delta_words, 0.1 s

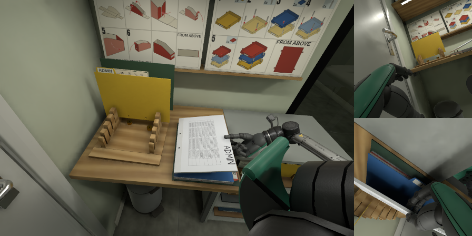R 218 458 426, -99 -13 11, -13 99 -4, 2, tips 15 37 124, 25 53 125, 5 54 125, -10 43 56, -22 42 51. L -270 574 -64, 27 59 76, 18 75 -64, 96, tips 15 12 123, 21 -106 124, 4 -106 125, -13 -107 122, -28 -104 102. Base. Head -38 36. Camera 1354, 3 64 77, 100 -5 0

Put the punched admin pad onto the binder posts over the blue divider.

R left 1 down 2 tipaway 0 close 2t503523490i497491496m500492497r500499500l501500500 L right 0 B500500500 E500500
